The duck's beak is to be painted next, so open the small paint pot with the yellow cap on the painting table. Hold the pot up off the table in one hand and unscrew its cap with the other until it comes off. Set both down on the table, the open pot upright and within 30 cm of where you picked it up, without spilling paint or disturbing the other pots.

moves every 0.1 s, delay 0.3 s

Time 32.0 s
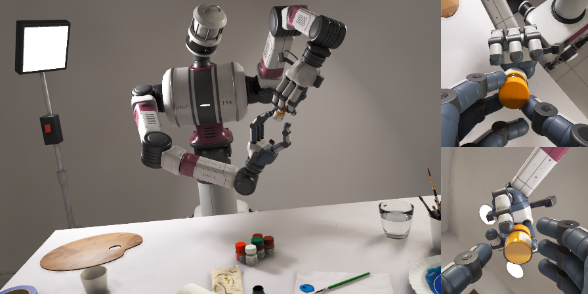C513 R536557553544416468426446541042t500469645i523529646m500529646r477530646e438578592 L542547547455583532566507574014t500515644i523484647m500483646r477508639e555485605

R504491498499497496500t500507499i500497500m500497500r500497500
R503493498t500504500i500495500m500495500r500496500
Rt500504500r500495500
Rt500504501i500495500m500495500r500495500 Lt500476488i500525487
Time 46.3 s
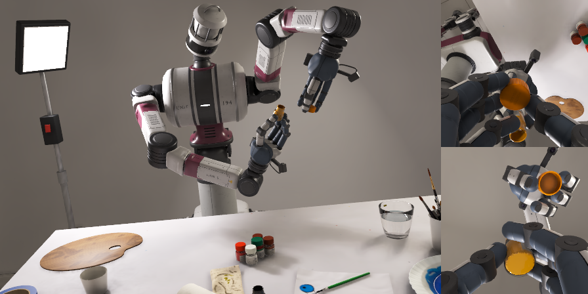C513 R536555549540413471577514562020t500485643i523498642m500522647r477516647e443579594 L559548542466591524453506412018t500518645i523486646m500483646r477500644e545490600

L514553498488521492500e488505496
L511554498490519492500e490508494
L509554499491518492500
L508554499493517493500
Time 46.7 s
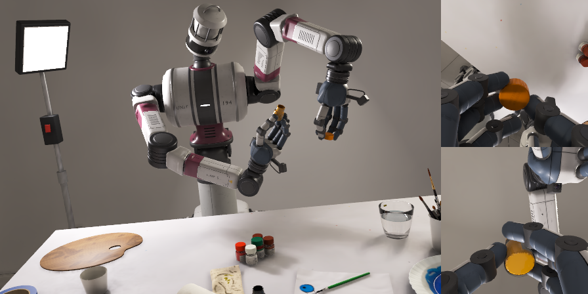C513 R536555549540413471577514562020t500485643i523498642m500522647r477516647e443579594 L568569540482597513427495432017t500518645i523486646m500483646r477502643e543490600

L507555499494514494500
L505556499495510495500
L503555500497507497500
L502554500
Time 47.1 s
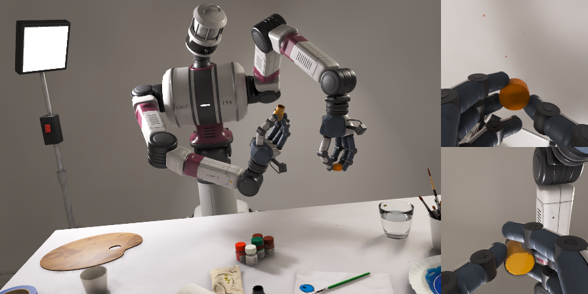C513 R536555549540413471577514562020t500485643i523498642m500522647r477516647e443579594 L573592540494600504410497456017t500517645i523486646m500483646r477502643e541495596

L502553499
L501545499
L500535500
L500524500
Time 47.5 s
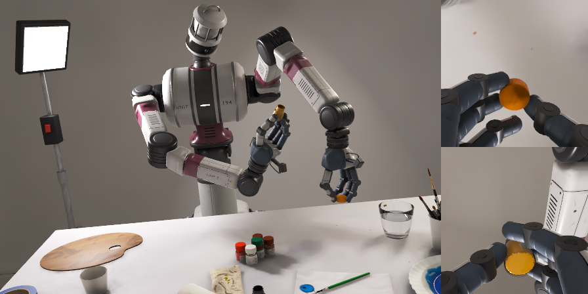C513 R536555549540413471577514562020t500485643i523498642m500522647r477516647e443579594 L575616539499600501406500466017t500517645i523486646m500483646r477502643e544506590

L500516500t500490496i500510496m500508497r500498501
L500509500
L500505500
hold
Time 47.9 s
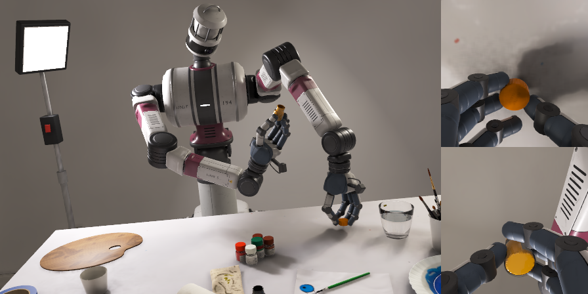C513 R536555549540413471577514562020t500485643i523498642m500522647r477516647e443579594 L575632539499600501406500466017t500517645i523486646m500483646r477502643e546517586

L500501500
Lt500487496i500511496m500509498
Lt500485494i500512495m500510497r500501499
R500500500 Lt500484494i500513495m500511497r500502499
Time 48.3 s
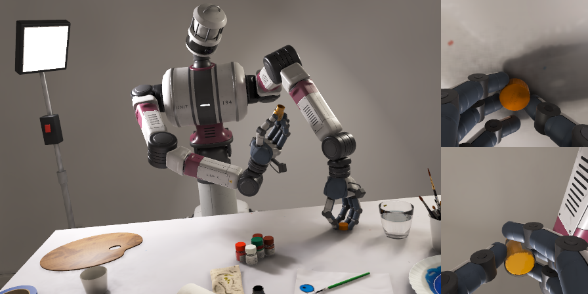C513 R536555549539413471577514562020t500485643i523498642m500522647r477516647e443579594 L575635539499600500406500466018t500518645i523486646m500482646r477500643e547519585

Lm500511496
hold
hold
hold
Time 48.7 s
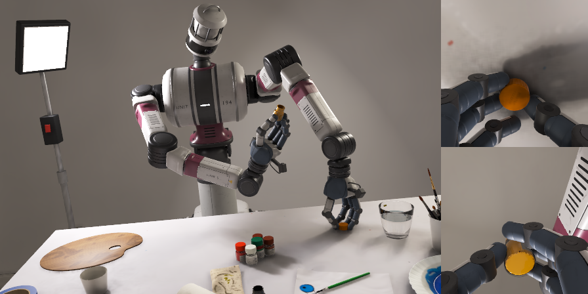C513 R536555549539413471577514562020t500485643i523498642m500522647r477516647e443579594 L575635539499600500406500466017t500518645i523486646m500482646r477501643e547519585

hold
L500500500
hold
hold
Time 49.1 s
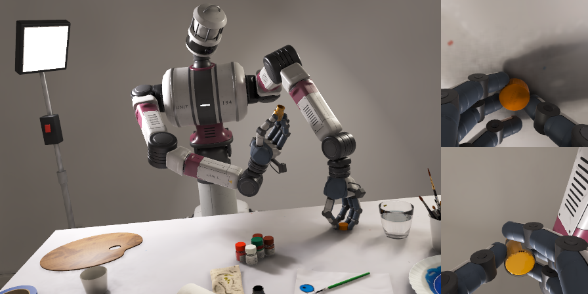C513 R536555549539413471577514562020t500485643i523498642m500522647r477516647e443579594 L575635539499600500406500466017t500518645i523486646m500482646r477502643e547519585

hold
Lt500486494i500512496m500510497
Lt500493498i500505498m500505499
L500501500t500501500i500499500m500499500
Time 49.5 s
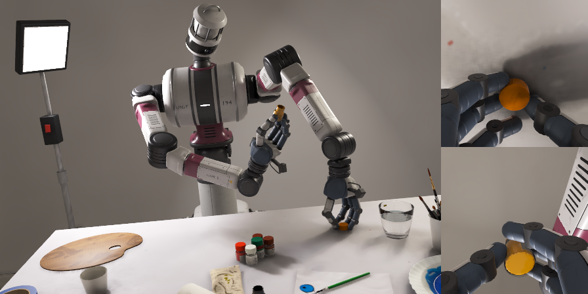C513 R536555549539413471577514562020t500485643i523498642m500522647r477516647e443579594 L575635539499600500406500466017t500517645i523486646m500482646r477502643e547518585

Lt500502500i500498500m500498500r500498500
Lt500503500i500498500m500497500r500496500
Lt500504500i500497500m500496500r500495501
Lt500510500i500490500m500490500r500482502
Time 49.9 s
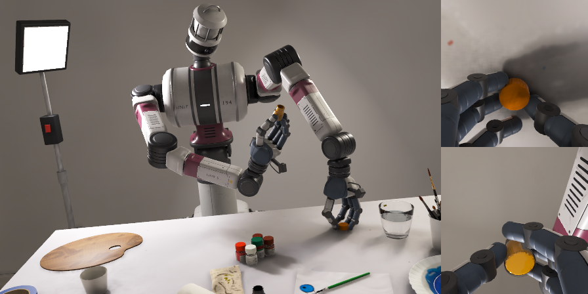C513 R536555549539413471577514562020t500485643i523498642m500522647r477516647e443579594 L575635539499600500406500466019t500518645i523485646m500482646r477502643e547518585

Lt500516500i500484500m500484500r500480503
Lt500516500i500483500m500483500r500478503
Lt500513500i500486500m500486500r500484502
Lt500501500i500491500m500491500r500489501
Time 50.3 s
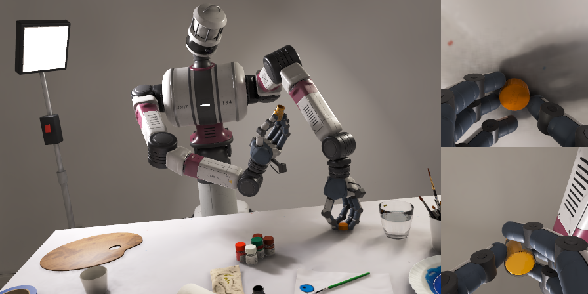C513 R536555549539413471577514562020t500485643i523498642m500522647r477516647e443579594 L575635539500600500406500466027t500522645i523481646m500478646r477495643e547519585

Lt500496500
Li500498500m500498500r500495500
Li500500501m500500501r500496501
Li500502501m500502501
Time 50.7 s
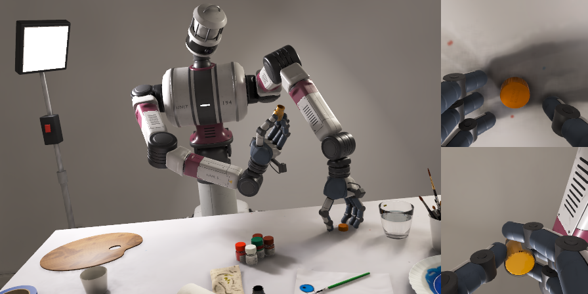C513 R536555549539413471577514562020t500485643i523498642m500522647r477516647e443579594 L575635539500600500406500466058t500537645i523465646m500461646r477474646e546519585

L500499500i500503501m500503501r500497501
L500497500i500504500m500504500
L500487500i500505500m500505500r500499500
L500475500i500504500m500506500r500501500
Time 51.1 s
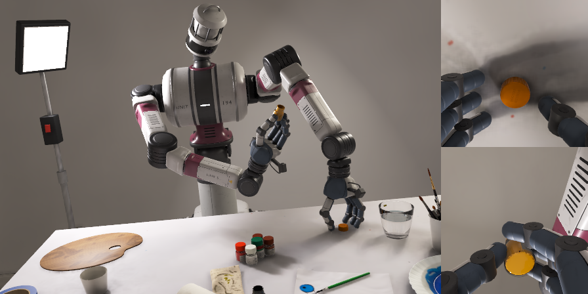C513 R536555549539413471577514562020t500485643i523498642m500522647r477516647e443579594 L575635539500600500406500466054t500532645i523464647m500460647r477470647e546519585

L499461501i500503500m500506500
L498449501r500502500
L498442501501503500500
L498440501502506502500
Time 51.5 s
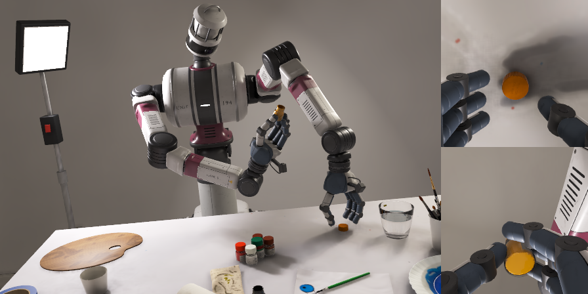C513 R536555549539413471577514562020t500485643i523498642m500522647r477516647e443579594 L575627539500600500406500466048t500532645i523469647m500466647r477469647e545511588

L497440501504510504500
L496441500505513506500
L495441501505516507500
L493441502505518509500
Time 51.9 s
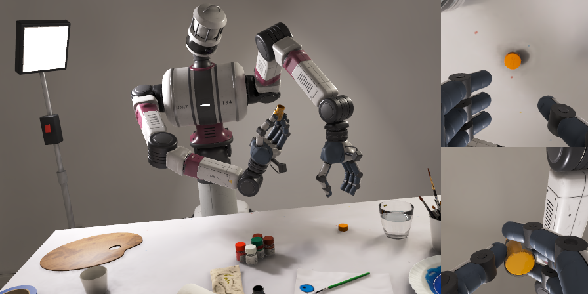C513 R536555549539413471577514562020t500485643i523498642m500522647r477516647e443579594 L574605539499600501405499470045t500532645i523470647m500469647r477470647e543499594

L490441502505520510500
L488442502505521512500
L484444503505523514500
L480446504505524515500
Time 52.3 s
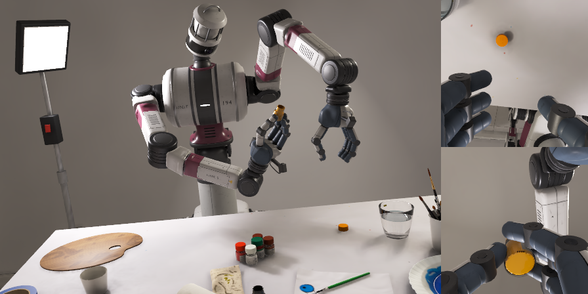C513 R536555549539413471577514562020t500485643i523498642m500522647r477516647e443579594 L572579540489599509401490492045t500532645i523470647m500469647r477470647e546489601

L474449505504525517500
L467454507503526519500
L463467508502523518500
L462481508501518515500
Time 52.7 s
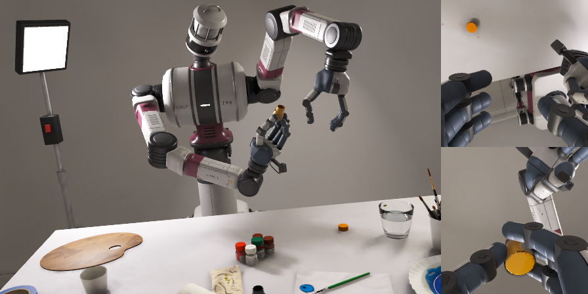C513 R536555549539413471577514562020t500485643i523498642m500522647r477516647e443579594 L563552542474594522409469527045t500532645i523470647m500469647r477470647e554487604

L468493507500512511500
L478499505500507507500
L488502503
hold
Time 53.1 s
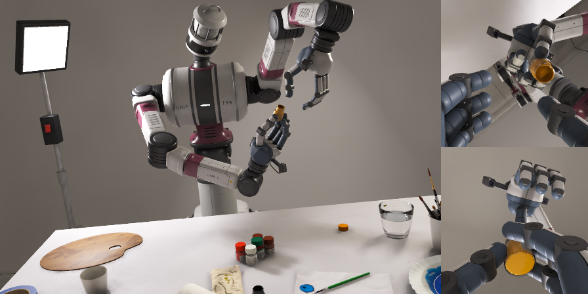C513 R536555549539413471577514562020t500485643i523498642m500522647r477516647e443579594 L550540545463587533429451550045t500532645i523470647m500469647r477470647e554487604

hold
hold
hold
hold
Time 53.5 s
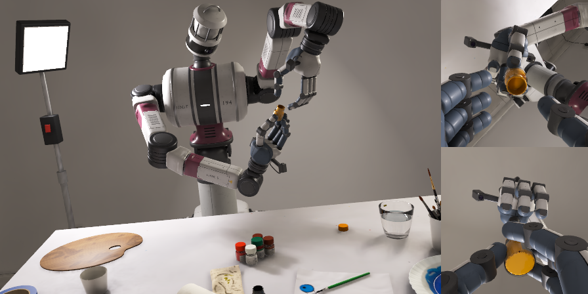C513 R536555549539413471577514562020t500485643i523498642m500522647r477516647e443579594 L543540546460585535435447554045t500532645i523470647m500469647r477470647e553486604

hold
L500501499
hold
hold
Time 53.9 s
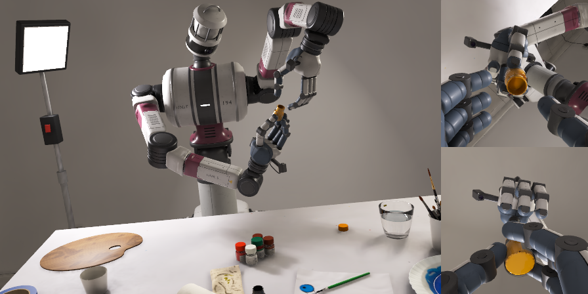C513 R536555549539413471577514562020t500485643i523498642m500522647r477516647e443579594 L543540546460584535435446554045t500532645i523470647m500469647r477470647e553486604

hold
hold
hold
hold
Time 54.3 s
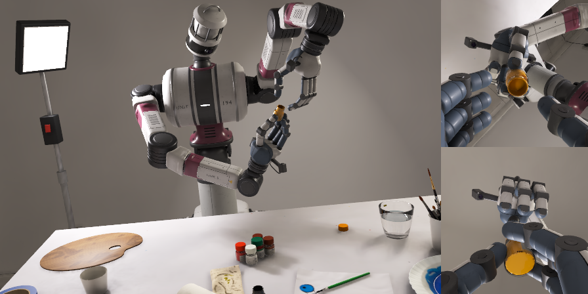C513 R536555549539413471577514562020t500485643i523498642m500522647r477516647e443579594 L543540546460584535435446554045t500532645i523470647m500469647r477470647e553487604

hold
hold
hold
L498504503t500496500i500505500m500505500r500505500
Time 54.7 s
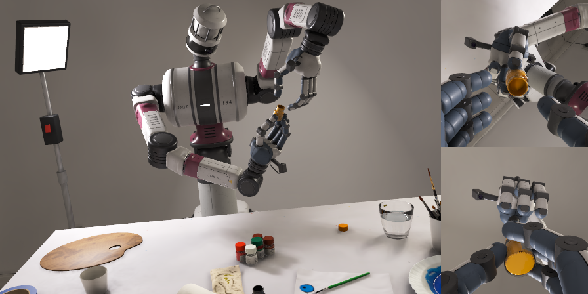C513 R536555549539413471577514562020t500485643i523498642m500522647r477516647e443579594 L543540546460584535435446554045t500532645i523470647m500469647r477470647e553487604

L495508506t500495500r500506500
L493511508t500495500i500505500m500505500
L493512507500500501500t500495500i500505500m500505500r500506500
L495509505t500495500i500505500m500505500r500506500
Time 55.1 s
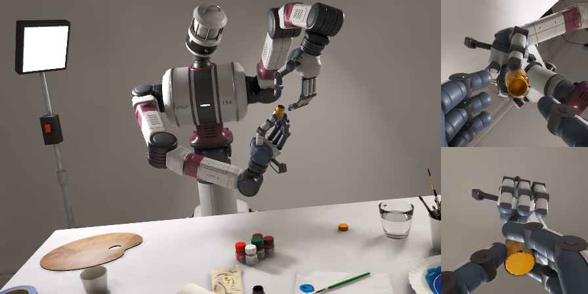C513 R536555549539413471577514562020t500485643i523498642m500522647r477516647e443579594 L543541546459584535435446554043t500532645i523471647m500470647r477471647e553486604

L498506503t500495500i500505500m500505500r500506500
L499503501t500495500i500505500m500505500r500506500
Lt500495500i500505500m500505500r500506500
Lt500495500i500505500m500505500r500506500
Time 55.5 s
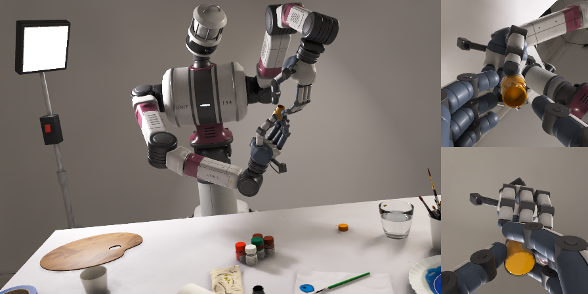C513 R536555549539413471577514562020t500485643i523498642m500522647r477516647e443579594 L540545549459584535436446554031t500526645i523477647m500477647r477478647e552484606

Lt500495500i500505500m500505500r500506500
Lt500495500i500505500m500501500r500506500
Lt500499500i500505500r500506500
Lt500501500i500506500r500506499
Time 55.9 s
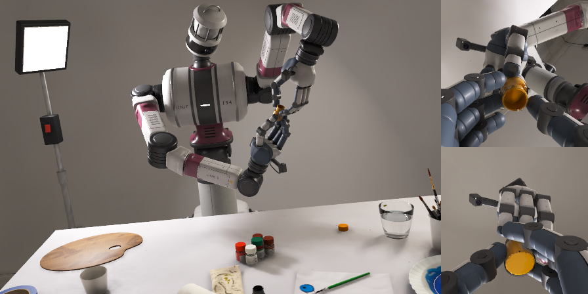C513 R536555549539413471577514562020t500485643i523498642m500522647r477516647e443579594 L540546549459584535435446554020t500520645i523483647m500482647r477485647e551483607

Li500506500r500506499
Li500506500
Lt500496499i500501499m500503499r500501500
Lt500492497i500502498m500504498r500501499
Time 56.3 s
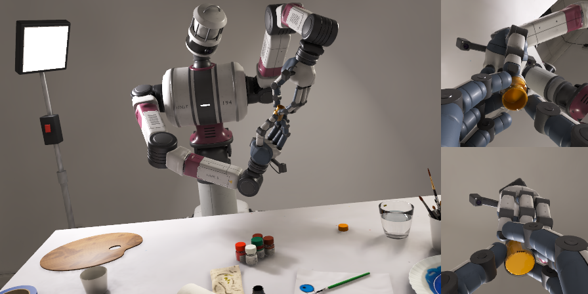C513 R536555549539413471577514562020t500485643i523498642m500522647r477516647e443579594 L540546549459584535435446554019t500519645i523489647m500482647r477493647e551483607

Lt500493498i500501498m500504499
Lt500494498i500503498
Lt500494498i500504499m500505499r500501500
Li500505498m500506498
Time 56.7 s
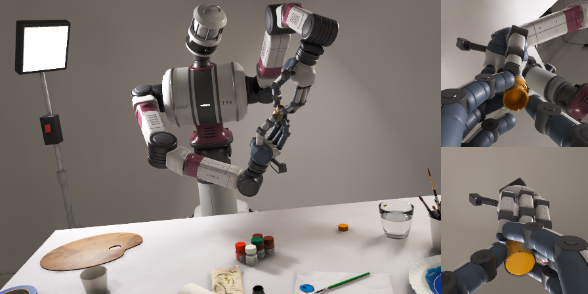C513 R536555549539413471577514562020t500485643i523498642m500522647r477516647e443579594 L540546549459584535435446554017t500518645i523490647m500483647r477496646e551483607

hold
Lt500493498r500501499
hold
hold
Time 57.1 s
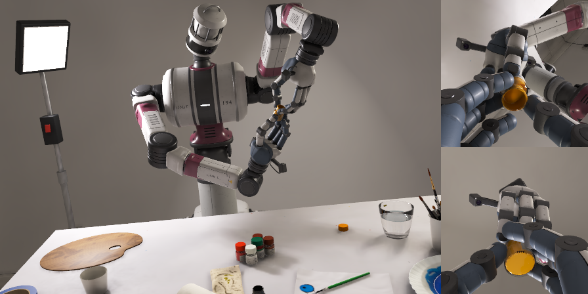C513 R536555549539413471577514562020t500485643i523498642m500522647r477516647e443579594 L540546549459584535435446554017t500517645i523490647m500483647r477497646e551483607

hold
hold
hold
hold
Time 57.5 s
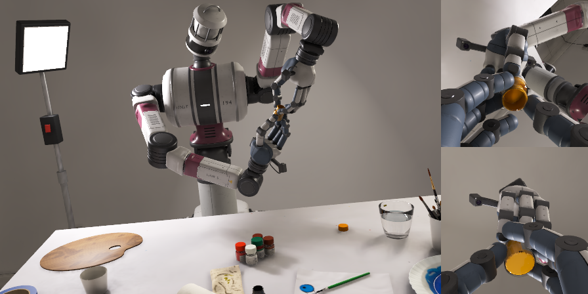C513 R536555549540413471577514562020t500485643i523498642m500522647r477516647e443579594 L540546549459584535435446554016t500517645i523490647m500483647r477498645e551483607

hold
Rt500516494r500488496
Rt500509496i500507502m500491497r500494497
Rt500494500i500521504m500502499r500506499
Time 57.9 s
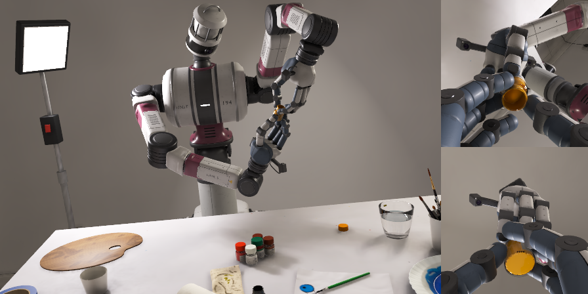C513 R536555549540413471577514562020t500485643i523498642m500522647r477516647e443579594 L540546549459584535435446554016t500517645i523490647m500483647r477498645e551483607

Rt500483501i500530504m500510499r500514499
Rt500481501i500523502m500511499r500517499
Rt500484501i500517501m500509500r500514500
Rt500492500i500509500m500504500r500506500
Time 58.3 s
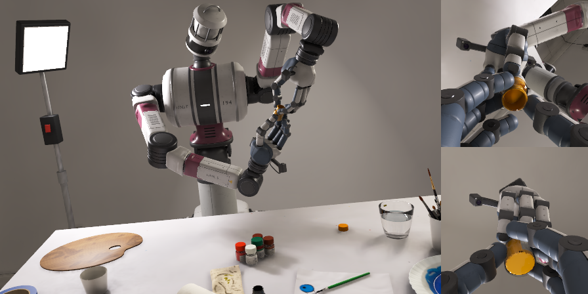C513 R536555549539413471577514562024t500482643i523510645m500524647r477519646e443579594 L540546549459584535435446554016t500517645i523490646m500483647r477498645e551483607

Rt500497500
hold
hold
hold
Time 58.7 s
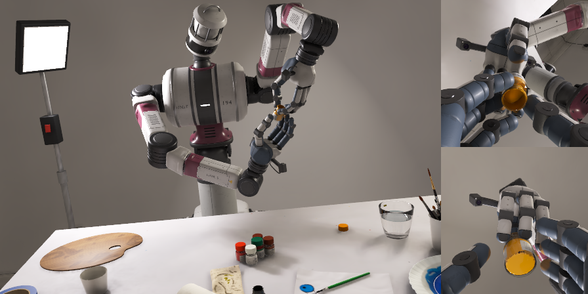C513 R536555549539413471577514562050t500466645i523531647m500533647r477533646e443579594 L540546549459584535435446554016t500517645i523490646m500483647r477498645e551483607

hold
hold
L501497499
L503493497
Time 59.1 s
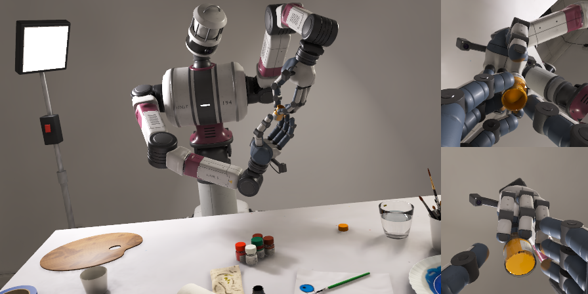C513 R536555549539413471577514562050t500466645i523533647m500533647r477533646e443579594 L540546549459584535435446554016t500517645i523490646m500483647r477498645e551483607

L505490496
L507488495
L512491491499501499500
L517495487497503499500
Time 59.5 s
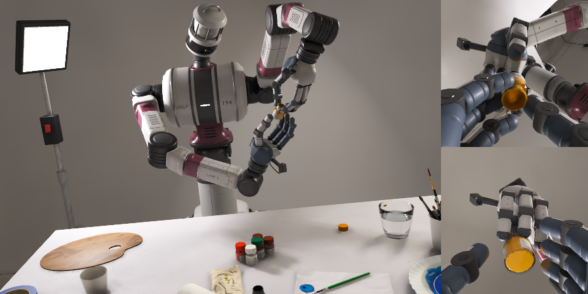C513 R536555549539413471577514562050t500466645i523533647m500533647r477533646e443579594 L541544549459584535435446554016t500517645i523490646m500483647r477498645e552484606

L525503481494505498500
R500500500 L531511476491507496500
R496498501 L530520474490508495500
R491496502 L526528474489509494500t500492497i500505498m500507498
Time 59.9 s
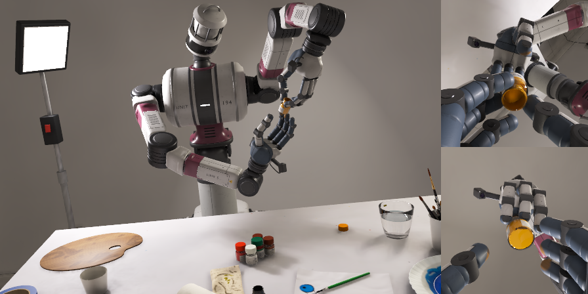C513 R536555549539413471577514562050t500466645i523533647m500533647r477533646e443579594 L546541545460585534436448556016t500517645i523490646m500483647r477498645e554487603

R483493504 L522534476488510493500t500491497i500506498m500508498r500501500
R477491505 L519537479489511493500
R473490506 L515540482489510493500m500509497
R474490506 L512543483489510493500
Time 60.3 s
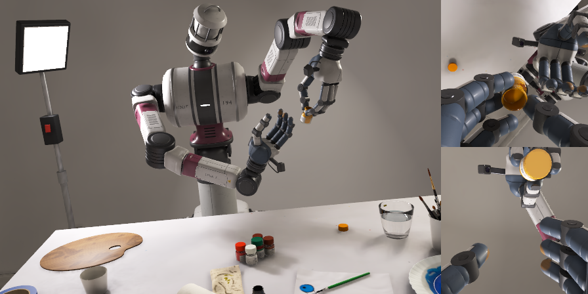C513 R534554550540413471577514562050t500466645i523533647m500533647r477533646e440579593 L558549535470592526440461570016t500516645i523490646m500483647r477498645e558497597

R474489506 L510543485490510493500
R474489506e470496498 L509545486491510493500
R476490505e473497499 L507546488492509493500
R480492504e478497500 L506546490493508493500
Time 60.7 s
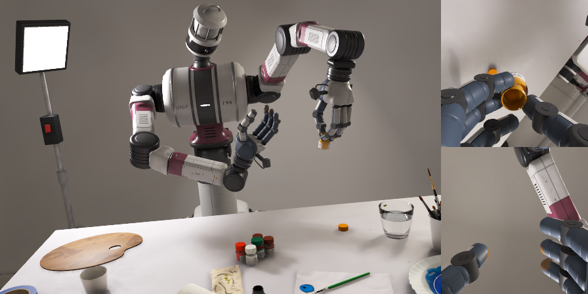C513 R523550552540413471577514562050t500466645i523533647m500533647r477533646e427576589 L566566526483597515449478583015t500516645i523490647m500482647r477499645e558501595

R486494503 L505547491493507494500
R492496502 L504548493494506495500
R496498501 L503548495496505496500
L502547495
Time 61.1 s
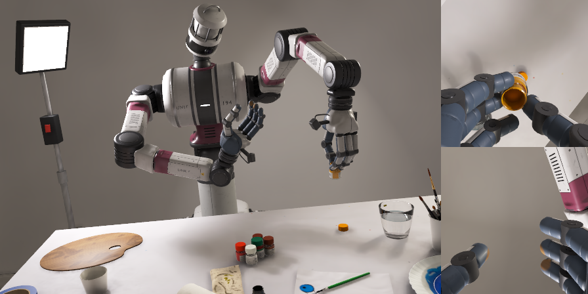C513 R512545554540413471577514562050t500466645i523533647m500533647r477533646e414574589 L570588520495600505461494592015t500516645i523490647m500482647r477499645e556506591

L501547497
L501547498
L501540499
L501532500
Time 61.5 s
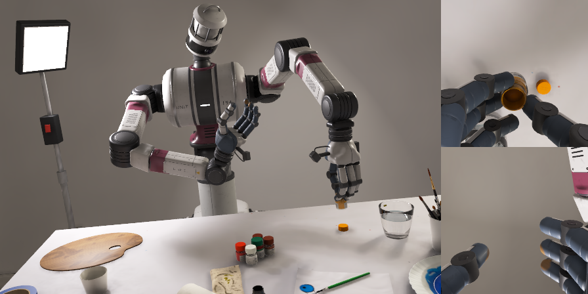C513 R511545555540413471577514562050t500466645i523533647m500533647r477533646e413574588 L572606518500600501466499594015t500516645i523490647m500482647r477499645e556514588

L500521500t500494498i500505498m500508497
L500514500t500495498r500499500
L500508499i500504498m500507497
L500505500
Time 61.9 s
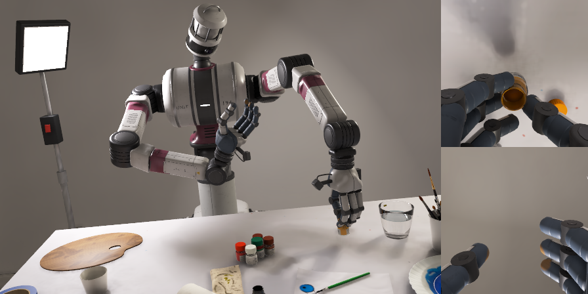C513 R511545554540413471577514562050t500466645i523533647m500533647r477533646e413574588 L572624518500600501466499594015t500516645i523490647m500482647r477499645e556526585

L500503500
hold
hold
hold
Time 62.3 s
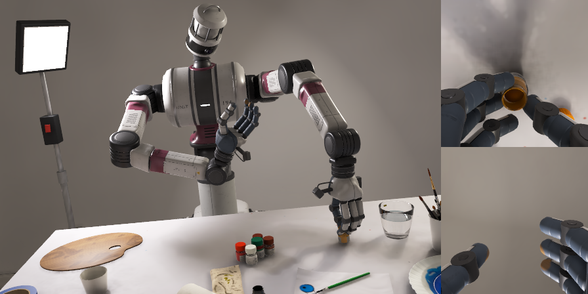C513 R511545555539413471577514562050t500466645i523533647m500533647r477533646e413574588 L572628518500600500466500594016t500517645i523490646m500483647r477498645e557529584

hold
Lt500493498i500505499m500508498
Lt500494498i500504499m500507498
hold
